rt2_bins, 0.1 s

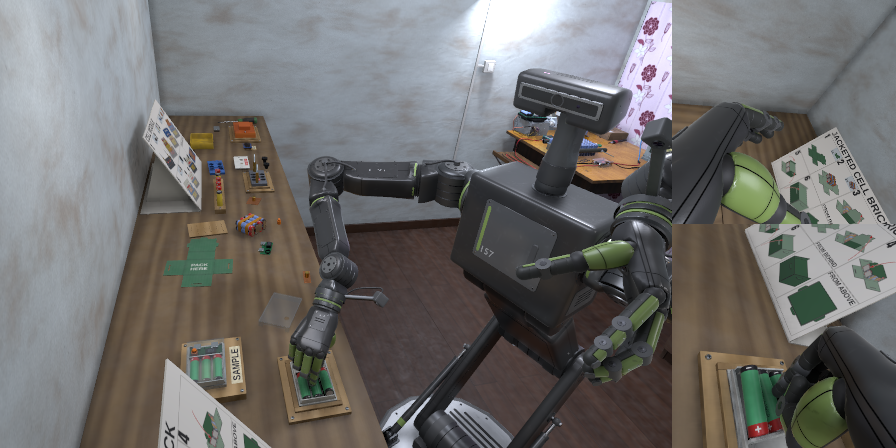R 513 -90 42, 21 14 -97, 79 57 25, 0, tips 21 44 81, 17 51 125, 6 43 75, -10 40 66, -22 38 60. L 474 260 475, 79 -39 -48, -39 -91 10, 96, tips 15 12 123, 21 -106 124, 4 -106 125, -13 -107 122, -28 -104 102. Base. Camera 871 390 755, -53 -68 -51, -81 57 8

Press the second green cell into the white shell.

0 128 129 126 128 128 128 255 128 128 128 128 128 128 128 128 128 128 128 128 128 128 128 128 128 128 128 128 128 0 128 128 128 128 128 128 128 128 128 128 128 128 128 128 128 128 128 128
